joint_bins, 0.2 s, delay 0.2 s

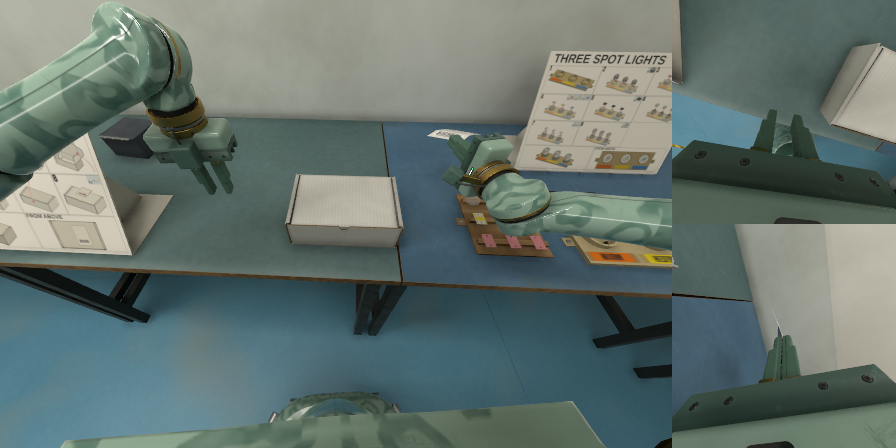R joints 95 68 -107 122 -8 -61 36, 612 -291 177, 99 9 -8, 8 2 100, 0. L joints 94 40 -69 102 137 -135 110, 514 195 165, 0 -1 -100, 0 -100 1, 22. Torso joints 242. Base. Camera 182 -6 468, 60 -3 -80, -6 -100 0

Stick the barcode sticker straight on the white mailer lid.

128 128 128 128 128 128 128 0 128 128 128 128 128 128 128 51 128 126 113 120
